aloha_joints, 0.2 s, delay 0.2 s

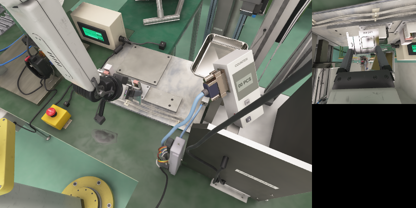R joints -17 43 134 -24 -33 -4, 467 153 878, 46 37 -81, -70 72 -7, 57. Camera 458 -221 1405, 12 48 -87, 95 -32 -5
[-0.296, 0.749, 2.341, -0.414, -0.580, -0.077, 0.84]

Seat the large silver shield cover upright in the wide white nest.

[-0.308, 0.873, 2.357, -0.477, -1.097, -0.052, 0.80]
